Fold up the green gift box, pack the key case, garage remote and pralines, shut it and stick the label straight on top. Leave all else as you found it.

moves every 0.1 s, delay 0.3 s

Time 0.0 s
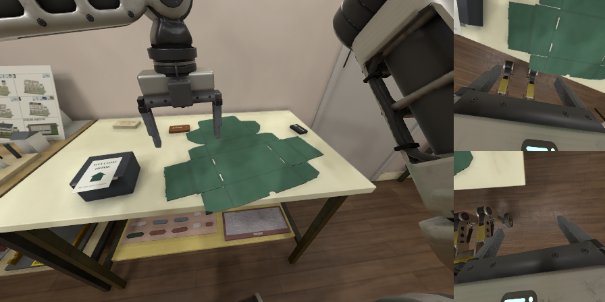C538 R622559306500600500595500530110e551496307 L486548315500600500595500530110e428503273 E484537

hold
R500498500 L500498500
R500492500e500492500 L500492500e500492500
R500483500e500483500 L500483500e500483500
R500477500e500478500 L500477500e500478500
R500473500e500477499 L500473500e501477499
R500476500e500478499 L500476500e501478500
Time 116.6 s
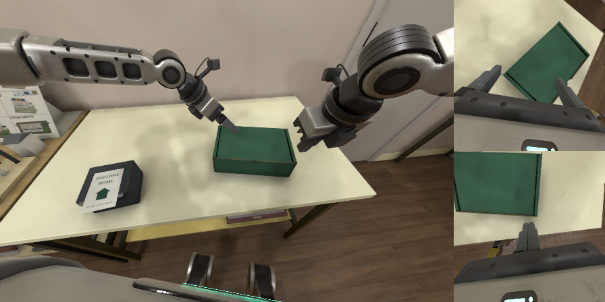C549 R557573313494597523596500527031e622509263 L500577343551583522550493414110e410517296 E508549

R548496512494484499540 L446493489490495515500
R548496512494484499500e505504492 L446493489490495514500e486491484
R545497511494485498500e502501497 L449493489491495514500
R541497509495487498500e500501501 L453493490492496513500
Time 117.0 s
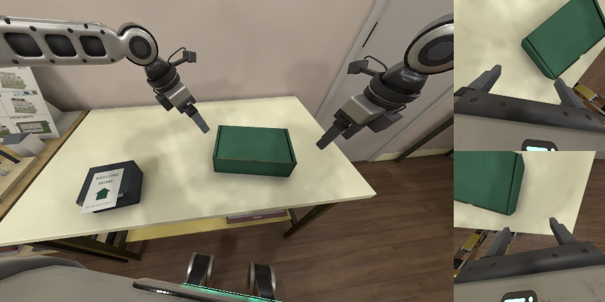C549 R578571318491599512588503548109e628515255 L477573338530595512558492419110e403514289 E508549

R533498508496490499500e499501502 L462495492493497511500
R524498506497492499500 L473496495494497508500
R513498503 L485498497
R504500501
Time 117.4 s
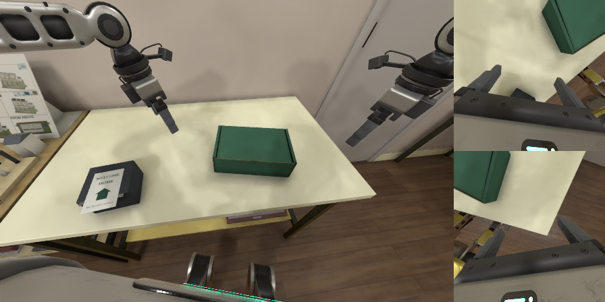C549 R596570323490600502577506563110e628515255 L458570333513599502564493424110e398511283 E508549

hold
hold
hold
hold
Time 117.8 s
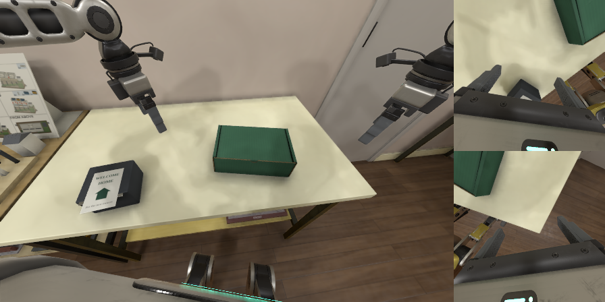C549 R599570323491600501575506566110e628515255 L454570333509600499566493425110e397511283 E508549

B497500504
B486500514
B472499529
R499498498 B458498544
R499498499 L498499498 B448498555
R499499500 B441497560
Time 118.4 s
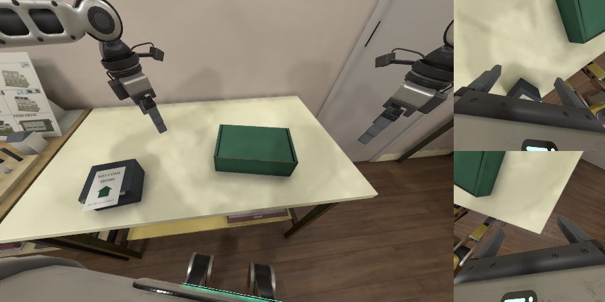C550 R599570323491600500575506566110e627515254 L454570332509600499566493425110e396511278 E508549

R499499500500499500500 B440497562
R500500500 B443497560
B450497553
B461498541
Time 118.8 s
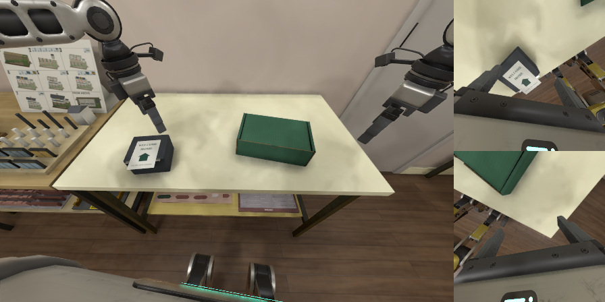C549 R599569324491600501575506566110e628515256 L454570333509600499566493425110e397512283 E508549

R502501500 B474499527
L502500502 B489500512
R502501500500501500500
R501501501
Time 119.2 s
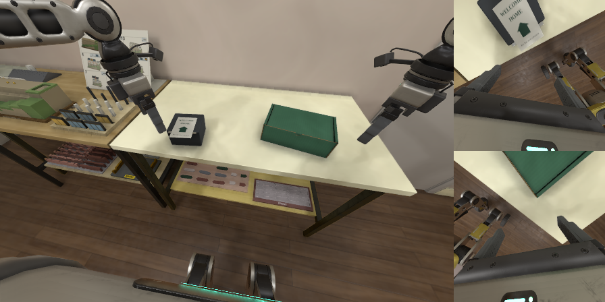C549 R599569324491600501574506567110e628515256 L454570333509600500566494425110e397512283 E508549

hold
hold
hold
hold
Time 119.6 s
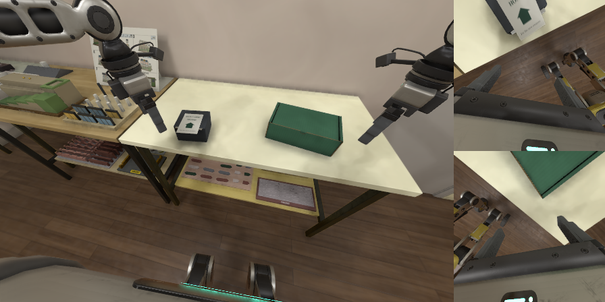C549 R599570323492600501575506566110e628515255 L454569333509600499566493425110e397511282 E508549

L504505502505510503460
L509511503511520505460
L511513503513524506460
L511512504513525506466
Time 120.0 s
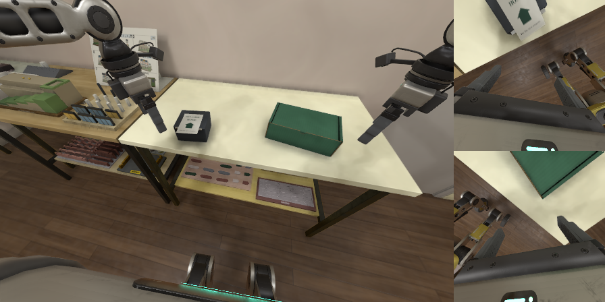C549 R599570324492600501575506566110e628515255 L455570333508600502562497421099e398511283 E508549

L511512505513524506500
L512512505514522506500e503499503
L511512506518517505500
L511510507523513504500
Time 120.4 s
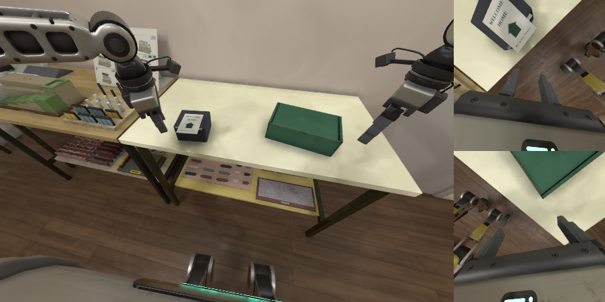C549 R599570324491600501575506566110e628515255 L459576335502598519529518406036e399512285 E508549

L511510506526510503500
L512508507527509503500
L512508507526509503500
L512507506524509503500
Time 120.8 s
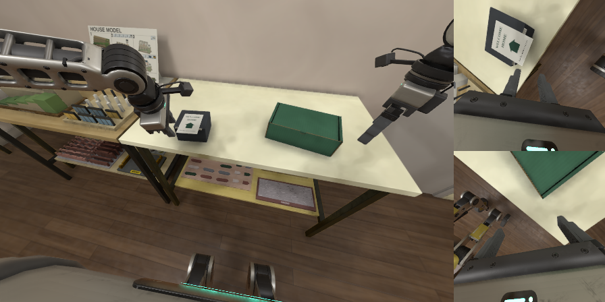C549 R599570324491600501575506566110e628515255 L465581338502585553505553415036e399514285 E508549

L508503504516506501500
hold
L500499501
hold
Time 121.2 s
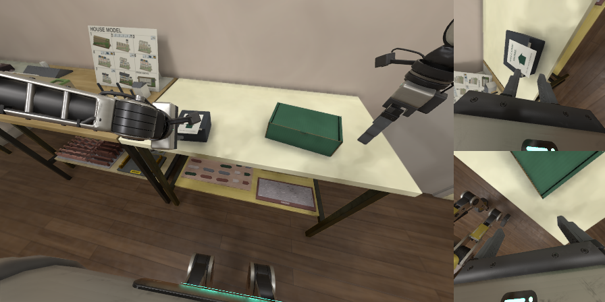C549 R599570323491600501575506566110e628515255 L469584340506567574495574433036e400520288 E508549

hold
hold
L500499501
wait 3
L500510502507500500500
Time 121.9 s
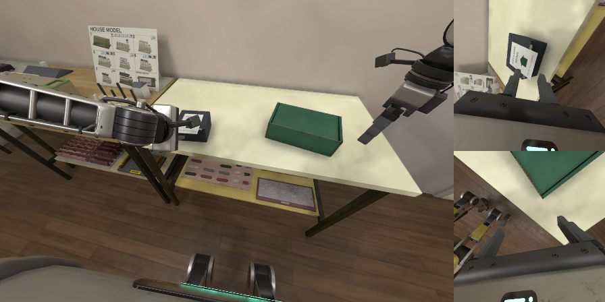C549 R599570324491600501575506566110e628515255 L469583340506567574495574433036e400520288 E508549

L500519505514500499500e500528506
L501522511514501498500e502536505
L501519518512500499500e505527507
L502512522507500499500e506511507
L503504521
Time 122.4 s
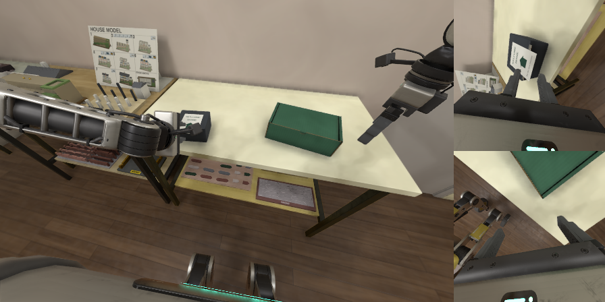C549 R599570323492600501575506566110e628515255 L469589342507555583496583445036e400529290 E508549

L502496514
L501493506
L500494501
hold
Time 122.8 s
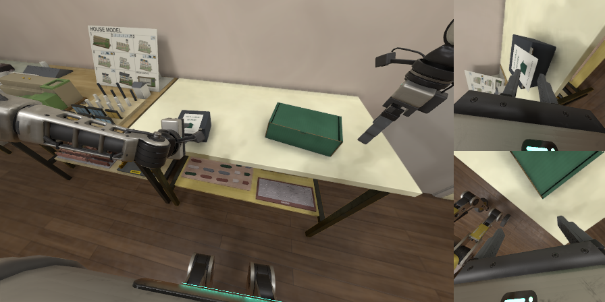C549 R599570324492600501575506566110e628515255 L470592351507550586496587450036e403532292 E508549

hold
L500500500500500500464
hold
hold
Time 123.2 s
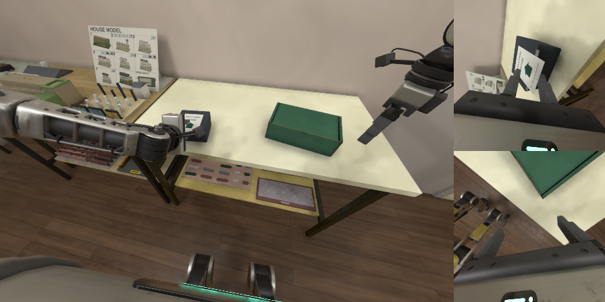C549 R599570323491600501575506566110e628515255 L470590351507550586496587450036e402531292 E508549

hold
L499499500
L499493497497500501500
L499486495494500501500
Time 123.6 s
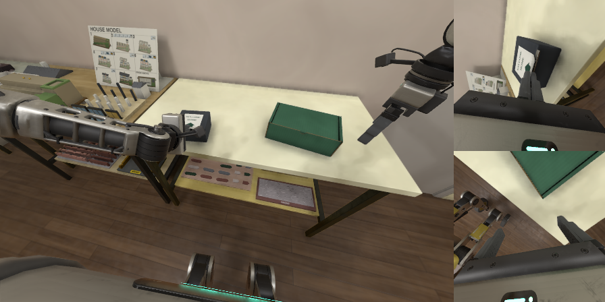C549 R599570324491600501575506566110e628515255 L470590351507550586496587450000e402531292 E508549

L499480496491500501500
L500476500490500501500
L500469501487500501500
L500464500485500502500
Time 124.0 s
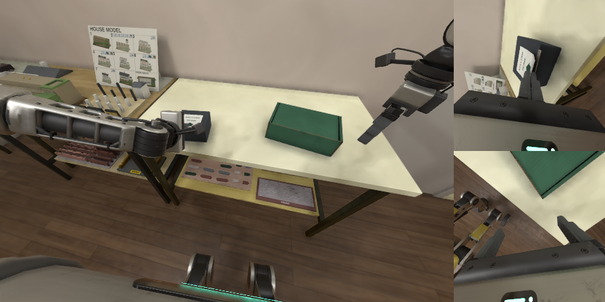C549 R599570324491600501575506566110e628515255 L470586350507555583495584445000e401526290 E508549

L500461499484500502500e502468493
L500464500484500501500
L501470500487500501500
L501477499490500501500
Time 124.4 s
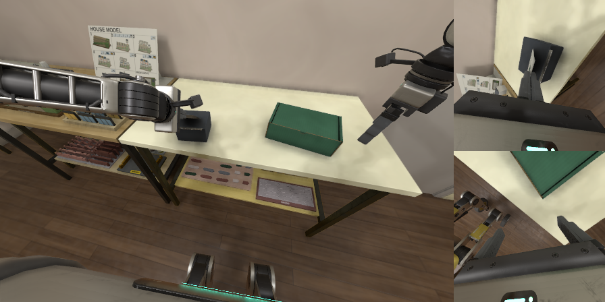C549 R599570324492600501575506566110e628515255 L469572350505570571494571430000e401515287 E508549

L500488499
L500496499498500500500
hold
hold
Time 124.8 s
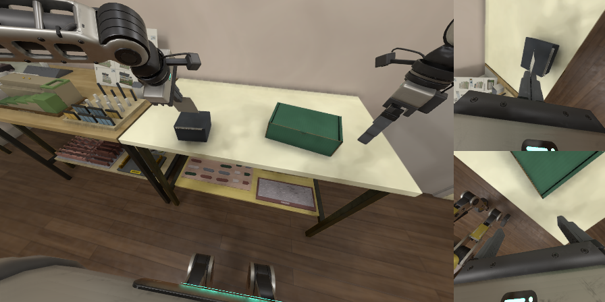C549 R599570324491600501575506566110e628515255 L470560350505582558493558419000e402508287 E508549

hold
hold
L500501500
hold
